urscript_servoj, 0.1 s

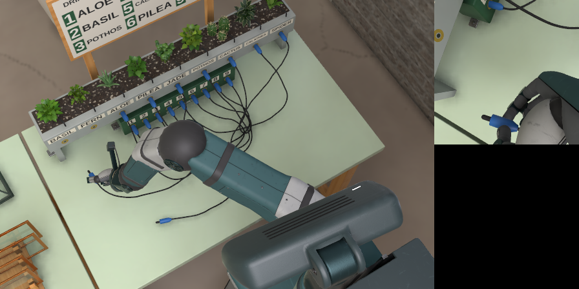R joints -36 62 98 -12 143, 566 372 133, 47 78 -42, 10 -52 -85, 1, tips 17 34 106, 18 57 108, 6 45 63. Torso joints 781. Base. Camera -135 363 1684, 36 -20 -91, -50 -87 -1
servoj([-0.6200, 1.0744, 1.7150, -0.2073, 2.5015])
rq_move(251)
set_thumb([0.017, 0.034, 0.106])
set_index([0.018, 0.057, 0.108])
set_middle([0.006, 0.045, 0.063])
set_torso([0.781])
set_base([0.000, 0.000, 0.0000])

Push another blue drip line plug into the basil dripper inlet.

servoj([-0.5963, 1.1804, 1.4529, -0.0384, 2.5673])
rq_move(255)
set_thumb([0.019, 0.051, 0.096])
set_index([0.022, 0.040, 0.096])
set_base([0.000, 0.000, -0.0001])
